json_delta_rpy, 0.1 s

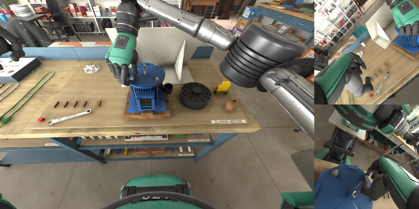R 435 76 177, 0 1 -100, -94 34 0, 4, tips 17 32 107, 18 60 108, 6 43 75, -10 41 66, -21 39 60. L 376 327 275, 0 0 -100, -98 18 0, 11, tips 17 -28 107, 18 -66 108, 6 -43 74, -10 -40 66, -22 -39 59. Base. Head -2 43. Camera 145 -2 410, 63 -2 -78, -3 -100 1

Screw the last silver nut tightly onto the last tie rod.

{"right": {"position": {"x": 1.2, "y": -0.1, "z": -0.3}, "rotation": {"roll": -0.1, "pitch": 0.0, "yaw": -9.4}, "grip": 0.03, "thumb": {"thumb_x": -0.1, "thumb_y": -4.8, "thumb_z": 0.3}, "index": {"index_x": 0.2, "index_y": -2.0, "index_z": 0.1}}}
